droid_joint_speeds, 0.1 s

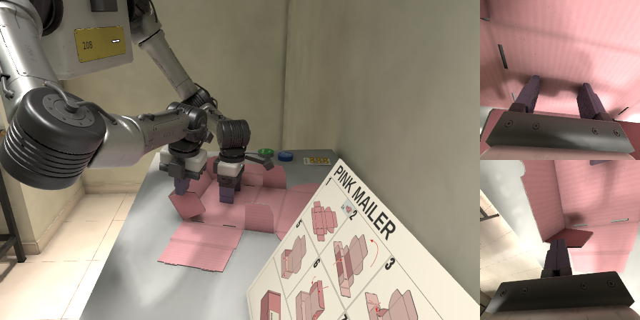R joints 57 41 -95 122 65 -74 -5, 318 -117 99, -16 14 -98, 99 -4 -17, 0. L joints 27 15 -59 95 33 -98 57, 398 34 16, -5 0 -100, -3 -100 0, 65. Torso joints 424. Base. Camera 616 -825 483, -20 90 -38, 98 22 0

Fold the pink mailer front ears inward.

[0.02, -0.09, 0.04, -0.39, 0.13, 0.07, -0.31, 0.95, 0.00, 0.00, 0.00, 0.00, 0.00, 0.00, 0.00, 0.30, 0.000, 0.000, 0.000, 0.00]
